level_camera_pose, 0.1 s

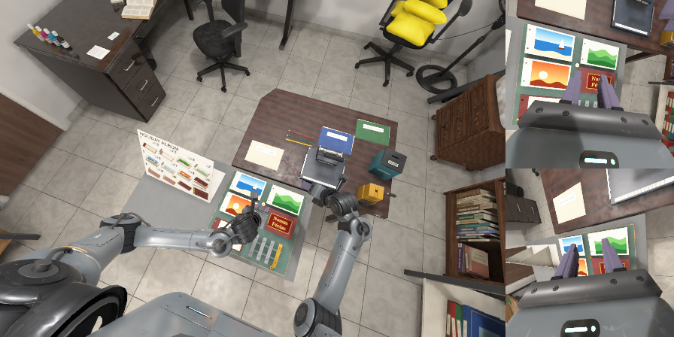R 240 787 218, -25 83 50, 84 44 -31, 44. L 39 790 129, 32 84 44, 91 -14 -38, 32. Base. Camera 1061, 0 93 36, 100 0 0
R560697305475583550584544469044 L510698282532584544591486462032 B500500500

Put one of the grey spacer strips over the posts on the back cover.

R560702305475583550584544469044 L510702282532584544591486461032
